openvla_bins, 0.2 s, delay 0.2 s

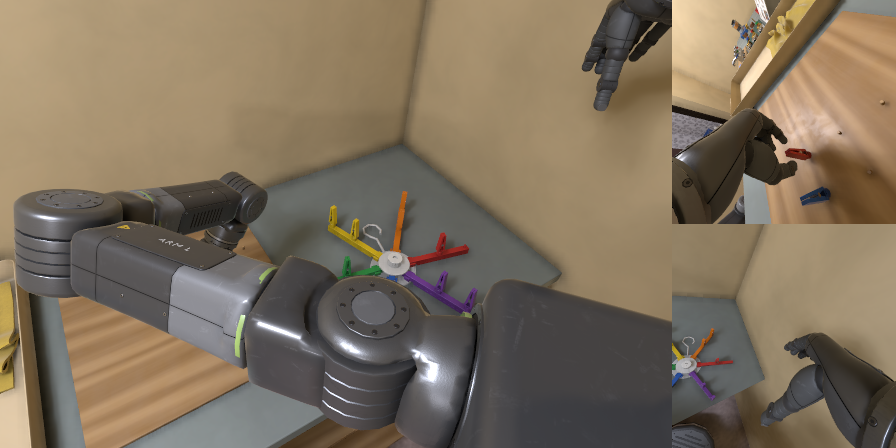R 338 -185 551, -3 73 69, 33 -64 69, 96, tips 15 -12 123, 21 106 124, 4 106 125, -13 107 122, -28 104 102. L -245 145 799, 7 83 56, 85 -34 40, 17, tips 15 -24 125, 15 -70 125, 7 -43 74, -10 -40 66, -22 -39 59. Base. Camera 741, 4 -72 -69

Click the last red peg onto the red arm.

128 128 128 128 128 128 255 128 128 128 128 128 128 128 128 128 128 128 128 128 128 128 128 128 129 128 128 128 14 128 125 128 128 130 128 128 128 128 128 128 128 128 128 128 128 128 128
